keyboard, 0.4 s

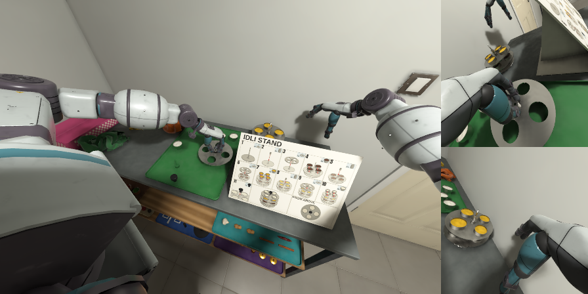R 501 434 625, -6 98 21, -27 -21 94, 119, tips 21 -14 152, 30 130 154, 6 130 154. L -31 564 579, 0 100 0, -95 0 -32, 7, tips 22 -44 153, 34 -77 155, 8 -67 153. Base. Head 42 43. Camera 629, 0 69 73, 100 0 0

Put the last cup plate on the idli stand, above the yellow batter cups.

L> d61 r47 w42 q2 x7
